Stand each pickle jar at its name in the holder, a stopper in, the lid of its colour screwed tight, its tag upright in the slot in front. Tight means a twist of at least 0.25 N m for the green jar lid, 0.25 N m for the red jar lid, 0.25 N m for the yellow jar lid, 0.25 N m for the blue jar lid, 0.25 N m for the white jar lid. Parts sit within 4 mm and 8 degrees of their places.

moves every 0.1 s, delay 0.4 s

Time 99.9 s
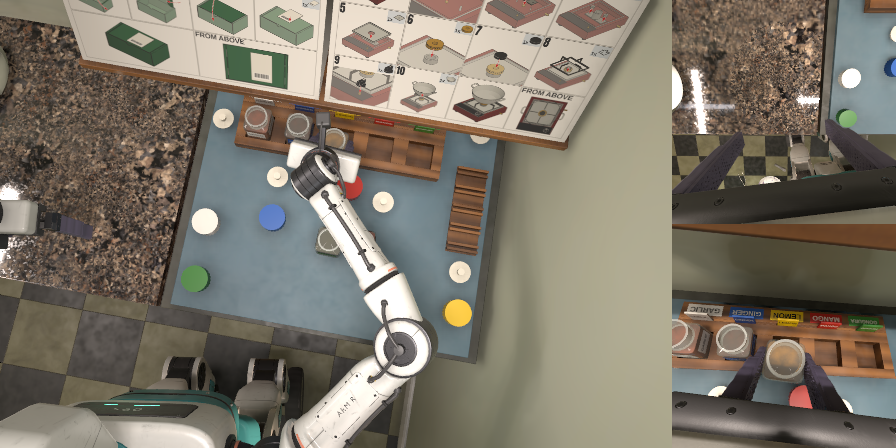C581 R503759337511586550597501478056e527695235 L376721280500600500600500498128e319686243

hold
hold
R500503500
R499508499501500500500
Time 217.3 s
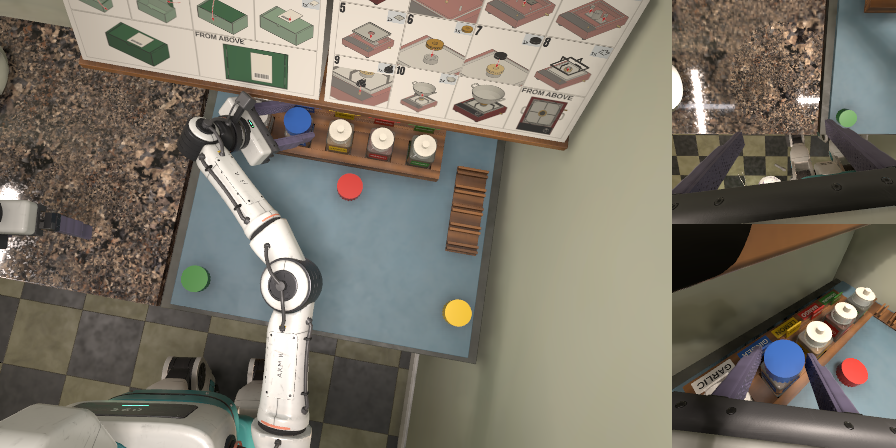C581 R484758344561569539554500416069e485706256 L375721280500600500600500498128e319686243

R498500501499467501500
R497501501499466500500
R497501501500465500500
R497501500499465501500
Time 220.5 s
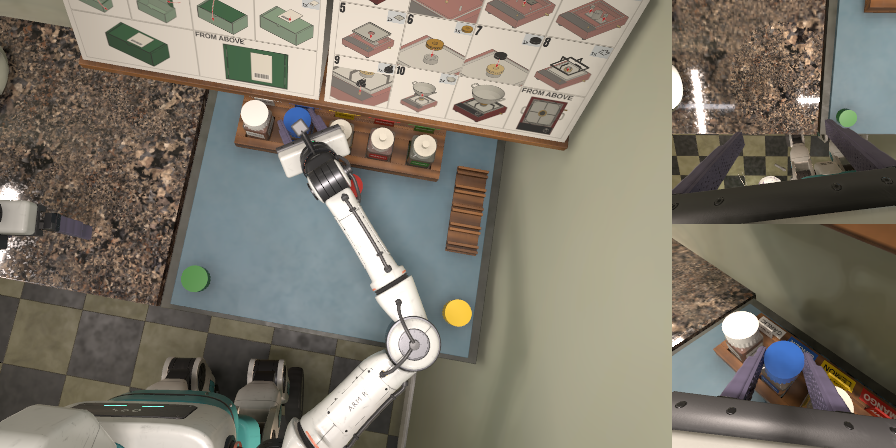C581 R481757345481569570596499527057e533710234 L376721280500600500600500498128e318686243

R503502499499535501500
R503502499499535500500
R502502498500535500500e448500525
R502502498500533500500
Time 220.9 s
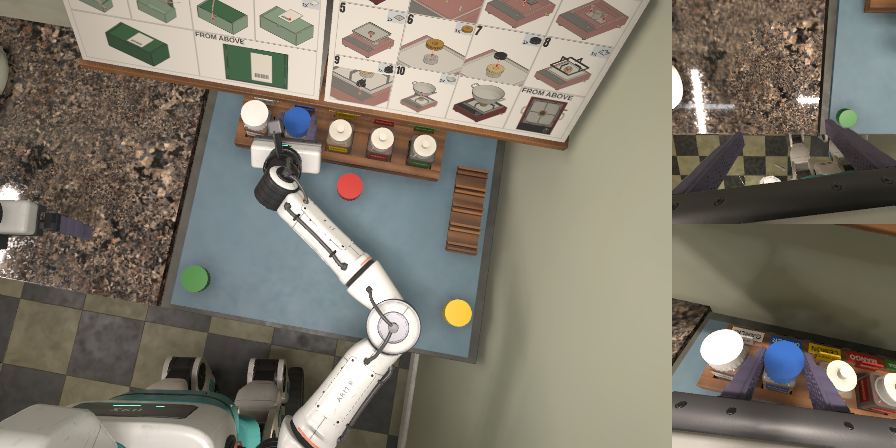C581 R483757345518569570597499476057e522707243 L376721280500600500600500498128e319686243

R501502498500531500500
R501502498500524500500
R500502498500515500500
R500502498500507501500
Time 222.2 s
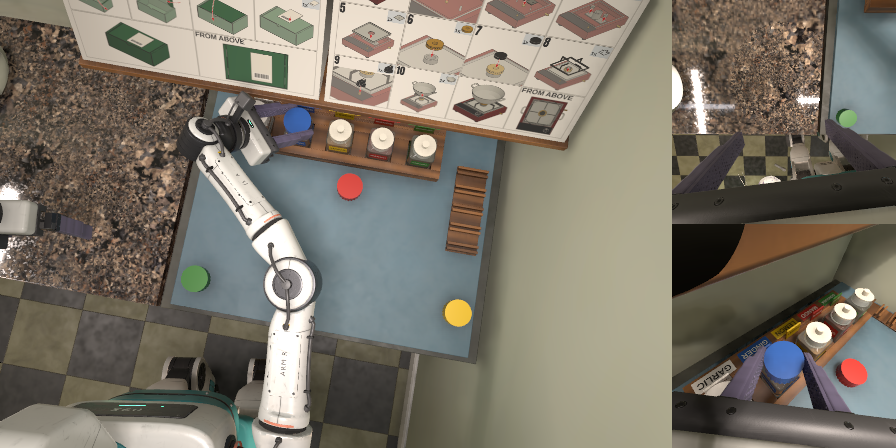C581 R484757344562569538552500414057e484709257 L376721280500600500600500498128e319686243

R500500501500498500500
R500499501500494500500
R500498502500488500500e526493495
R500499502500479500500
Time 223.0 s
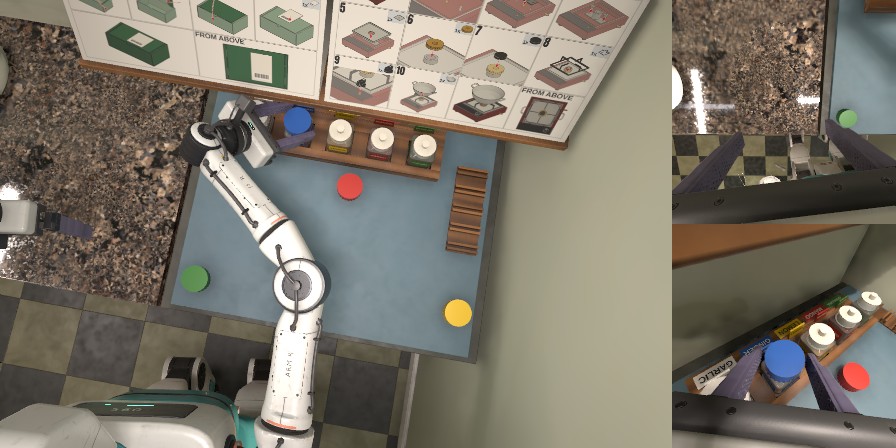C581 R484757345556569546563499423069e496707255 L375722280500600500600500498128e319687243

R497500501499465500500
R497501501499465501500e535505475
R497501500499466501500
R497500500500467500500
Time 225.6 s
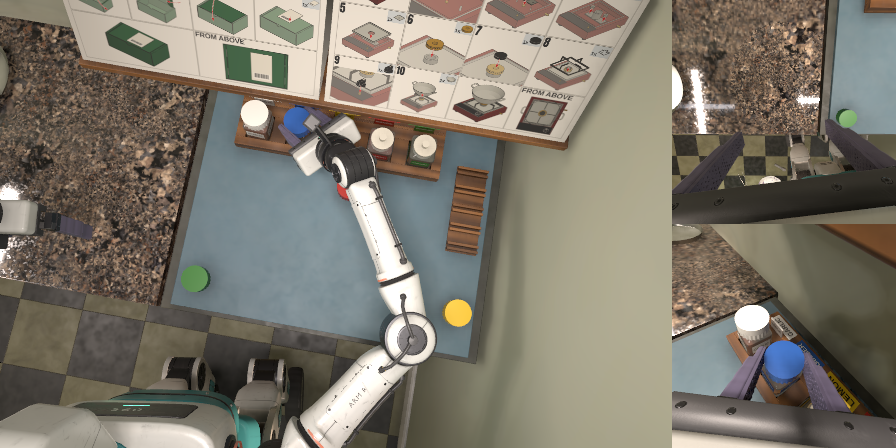C581 R481758345460570560583500556057e533714234 L376721280500600500600500498128e319687243

R503503501499532500500
R503503500499534500500
R503502500500535500500
R503502499500535500500
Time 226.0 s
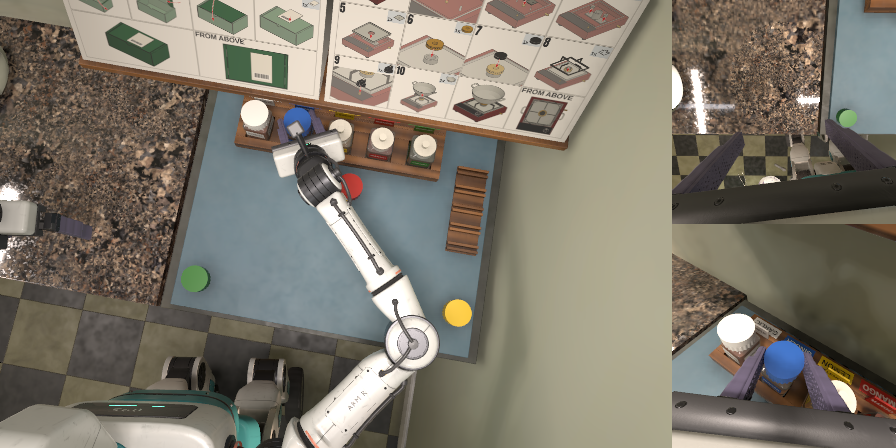C581 R482758345488569571599499517057e531710235 L376721280500600500600500498128e319687243

R503503499500535501500
R503503499500535501500
R503502499500534500500e445500522
R502502498500532500500
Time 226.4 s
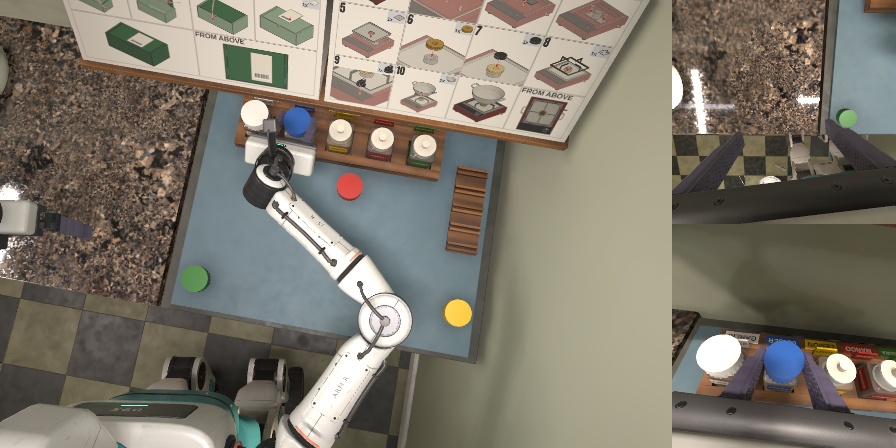C581 R483758345530569566591500459057e518708245 L376721280500600500600500498128e319687243

R501502498501525500500
R500502498501516500500
R500502499500508500500
R500502499
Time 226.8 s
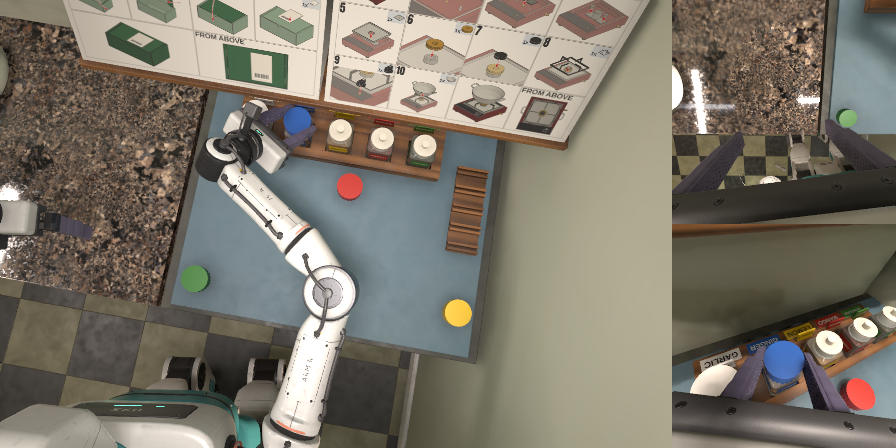C581 R484758345555570546564500424057e494708255 L375721280500600500600500498128e319686243

hold
hold
R500502500499500500514
R500502500499500500512
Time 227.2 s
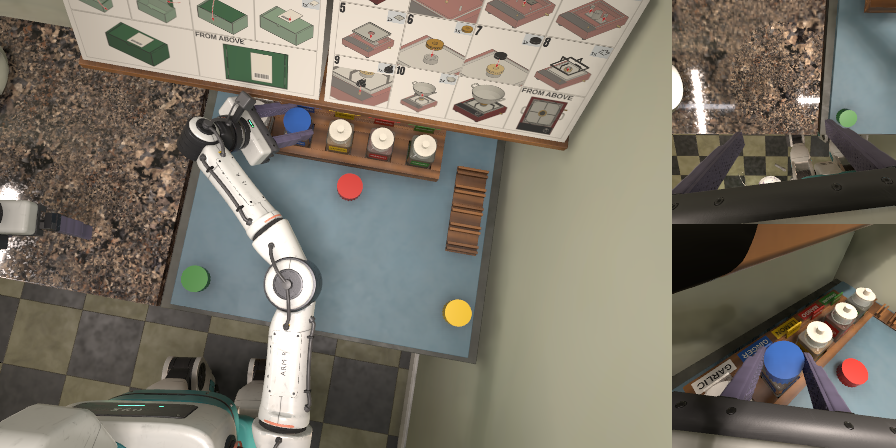C581 R484758344562569538552500414057e485710257 L376721280500600500600500498128e319686243

hold
hold
hold
R500500500500497500500
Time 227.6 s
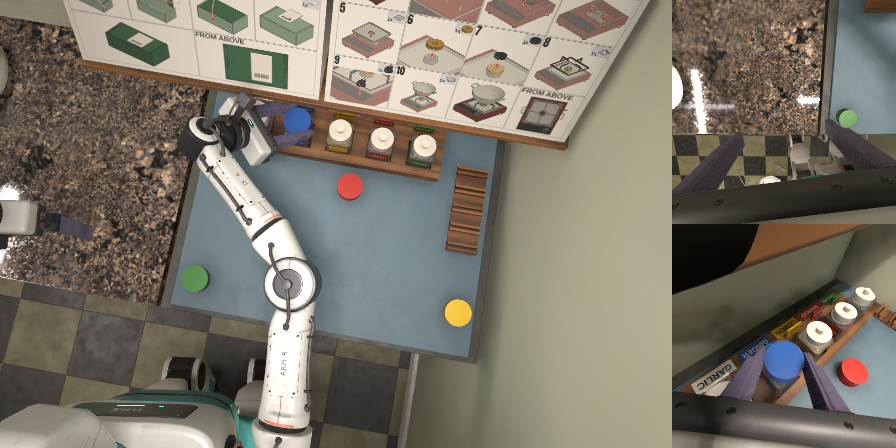C581 R484758344562569537552500414070e484710257 L376721280500600500600500498128e319686243

R499499500500492500500
R500498502500484500500
R500499502500475500500e549492488
R499500502500470500500
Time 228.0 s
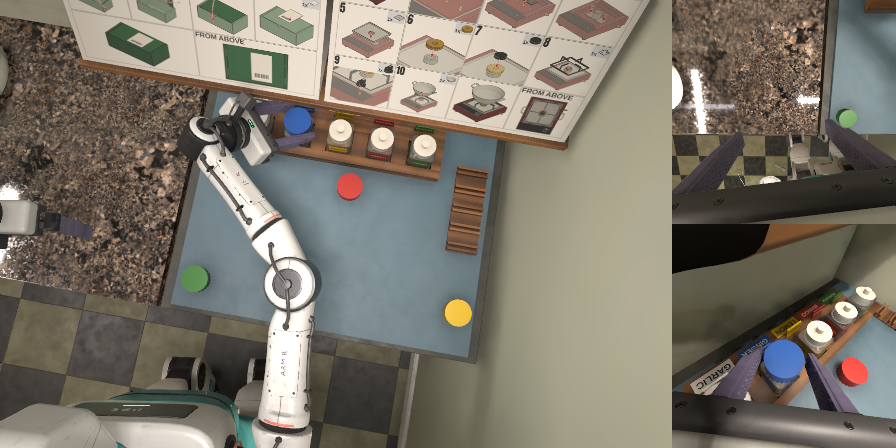C581 R484758344561569538553500415069e486710257 L375721280500600500600500498128e319686243

R498501501500467500500
R497501501499465501500
R497500501499465501500
R497500501499465500500e539503473
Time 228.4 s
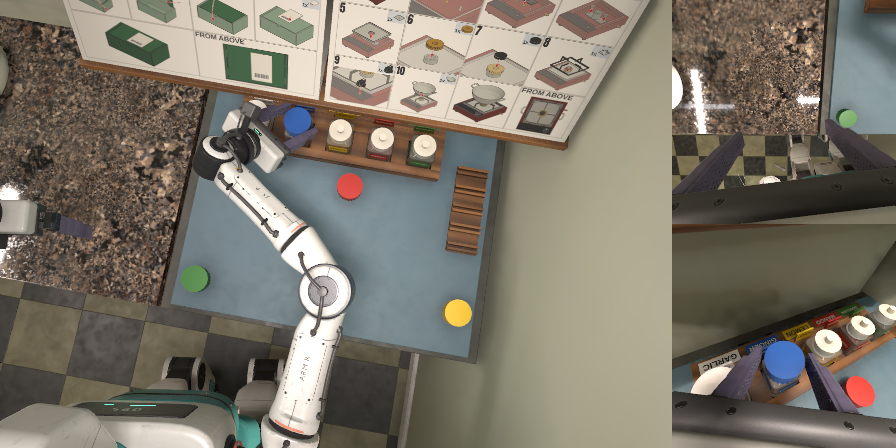C581 R483758345541569560583500444069e505708252 L376721280500600500600500498128e319687243

R497501500499465500500
R497500500500467501500
R498500500500468501500
R498500500500468500500
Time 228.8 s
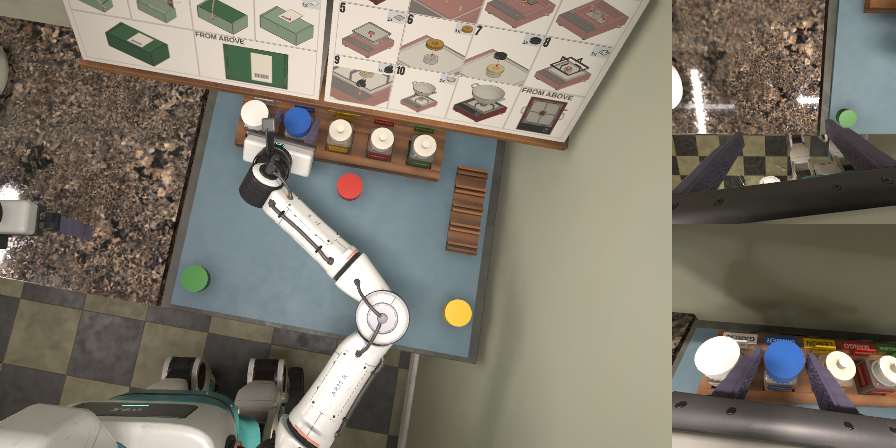C581 R482758345510570571599499487069e525709240 L376721280500600500600500498128e319687243

R498500500500469499500
R498500499500474500500
R497500499501481500500
R498500499501488500500
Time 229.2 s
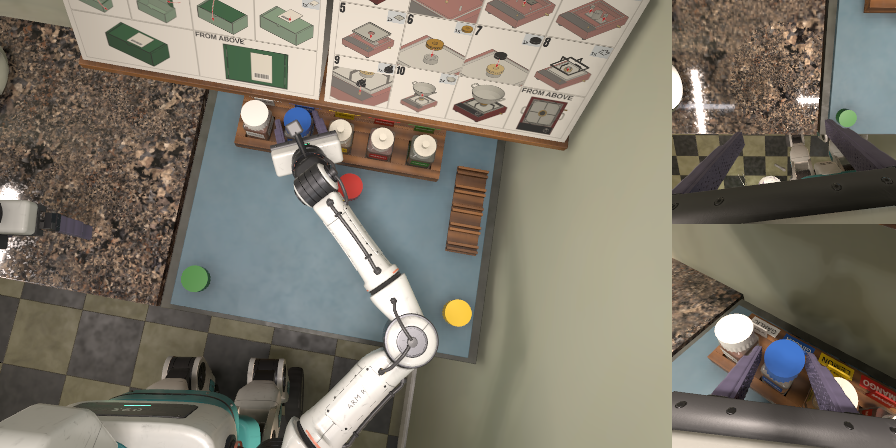C581 R481758345474570567593500536069e533713233 L376721280500600500600500498128e319687243

R499500499
hold
hold
hold
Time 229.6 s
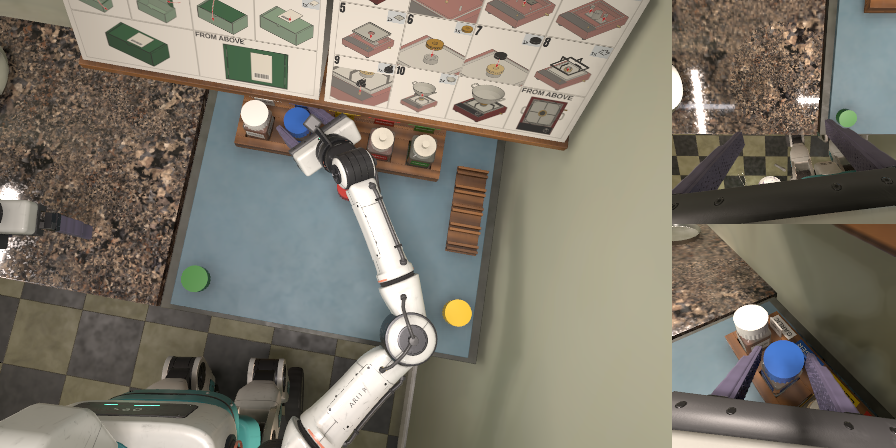C581 R481758345455569557578500562069e532717235 L376721280500600500600500498128e319687243

R500500500500500500460
R500500500500500500460
R500500500500500500460
hold
R500500500500500500460
R500500500500500500490
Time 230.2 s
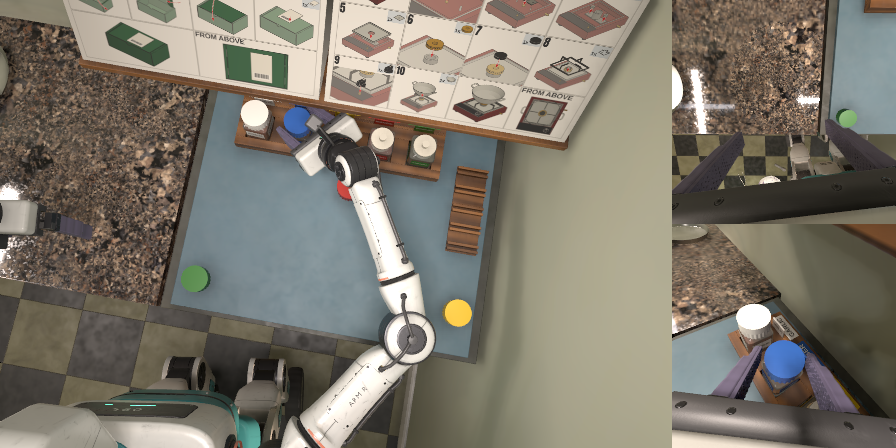C581 R481758345455569556578500563069e532717235 L376721280500600500600500498128e319687243

R500500500500502500490
R500501500499506500490e501492499
R501501501499513499500
R502502501499522499500
R502502500499528500500
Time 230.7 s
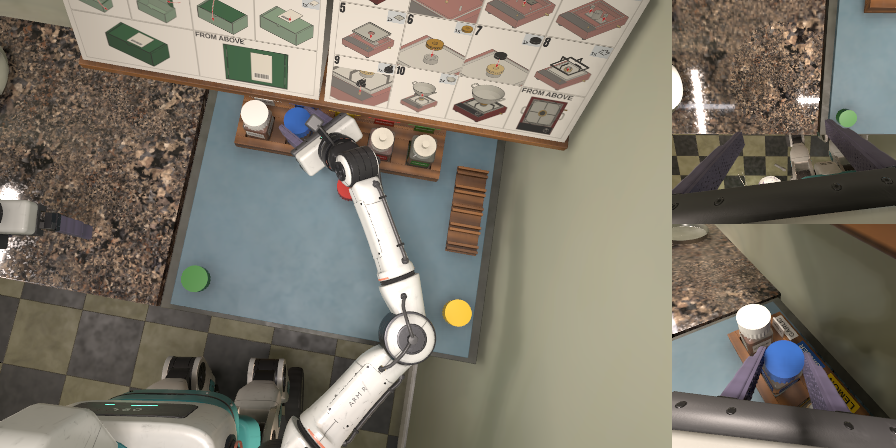C581 R481758345455569556578500562057e532717235 L376721280500600500600500498128e319687243

R502503500499530500500e495496504
R502503500499531500500
R503503500499533501500
R503503500499534501500
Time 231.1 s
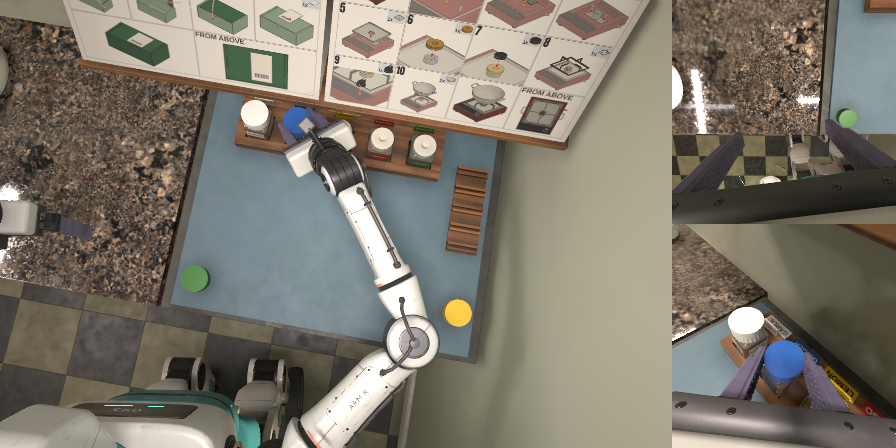C581 R481758345475569568594499535057e533711233 L375721280500600500600500498128e318686243

R503502500499535501500
R503502499499535501500
R503502499500535500500e452495526
R503502499500534500500
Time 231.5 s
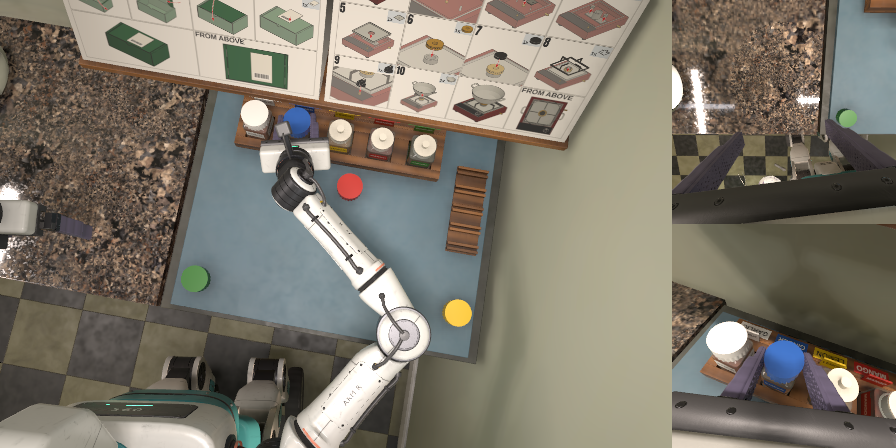C581 R482758345506569572600499493057e525710241 L376721280500600500600500498128e319687243

R503502499500533500500
R502502498500529500500
R501502498500521500500
R500501498500513500500
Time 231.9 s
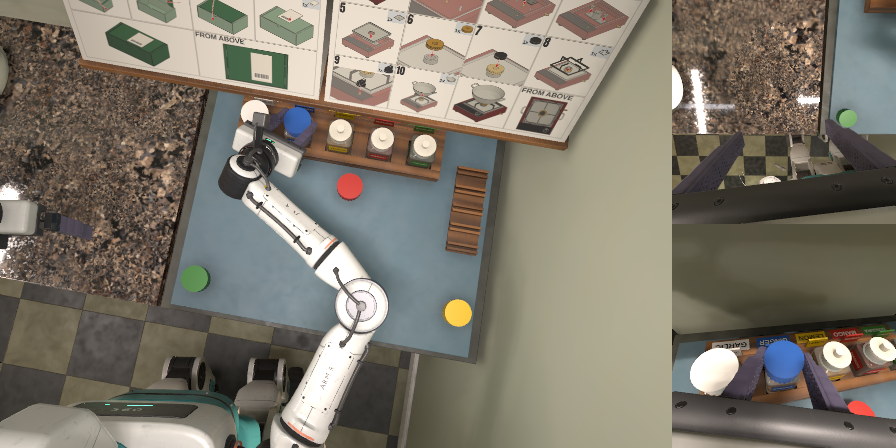C581 R483758345542569559582499443057e504708252 L376721280500600500600500498128e319686243

hold
R500501499
hold
R500501499499500500500
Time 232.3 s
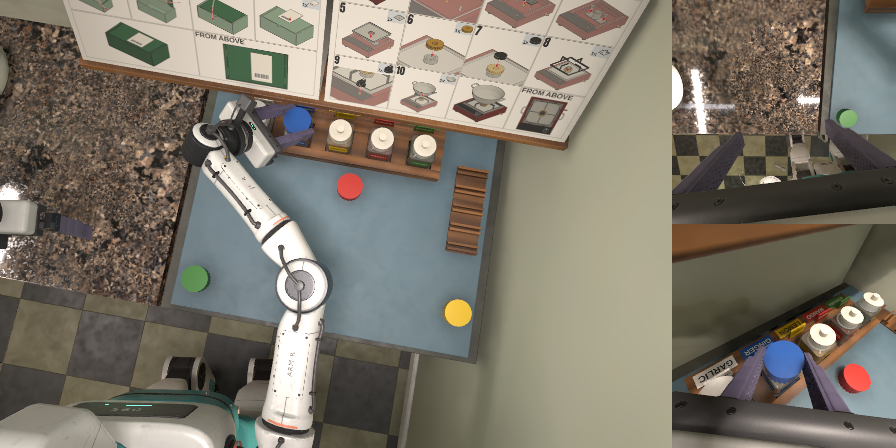C581 R484758345561569539554500416057e485710257 L375721280500600500600500498128e319687243

hold
R500501499499500500515
R500501499499500500512
hold
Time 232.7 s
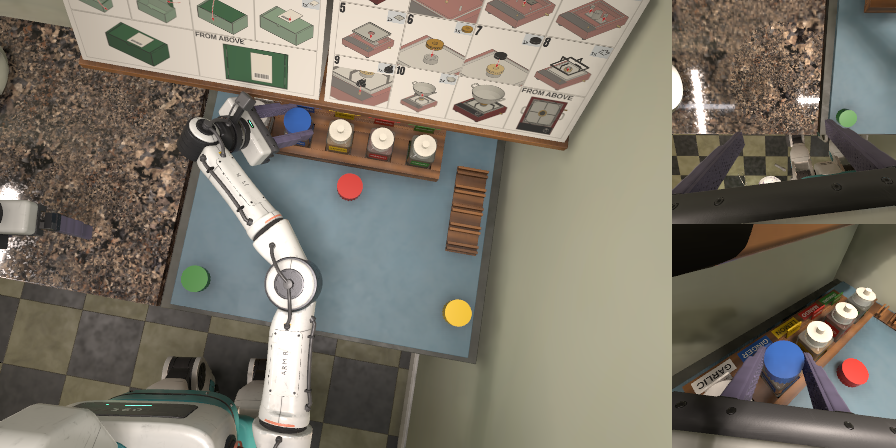C581 R484758344562569538552500415057e485711257 L376721280500600500600500498128e319687243

hold
R500500501500499500500
R499499501500495500500
R500498501500489500500
R500499502500480500500
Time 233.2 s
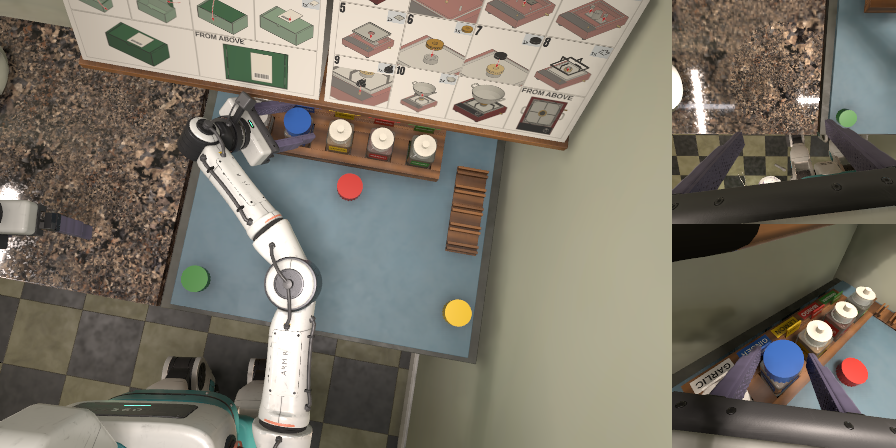C581 R484758344562569537552499415071e485711257 L376721280500600500600500498128e319687243

R499500502500473500500e551493486
R499500502500468501500
R498500501499466501500
R497500501499466500500
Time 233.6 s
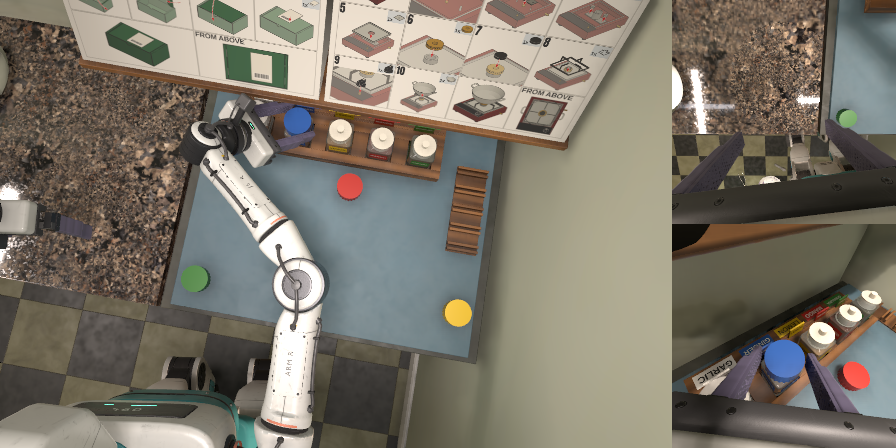C581 R484758345557569545562499422069e495710255 L375721280500600500600500498128e319687243

R497501501500465500500
R497501501499465501500e537505474
R497501500499466501500
R497500500500467501500
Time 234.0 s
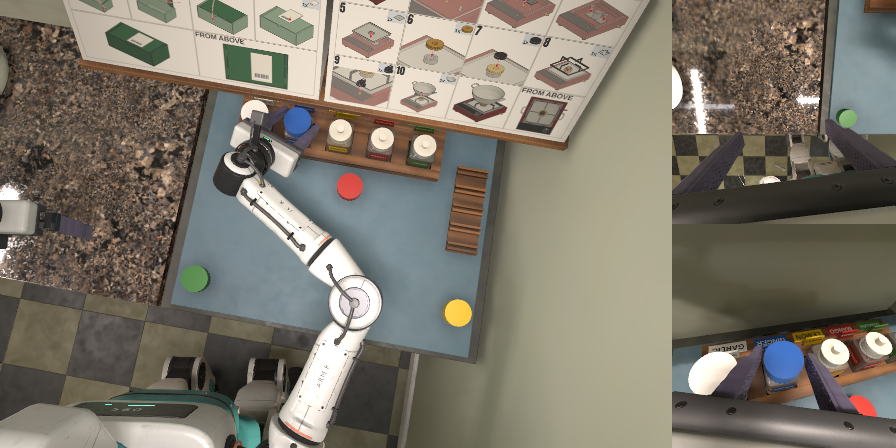C581 R483758345529569566592499461069e518709245 L376721280500600500600500498128e319687243

R498501499500468500500
R499499500500469500500
R498500500500470500500
R497499500501476500500
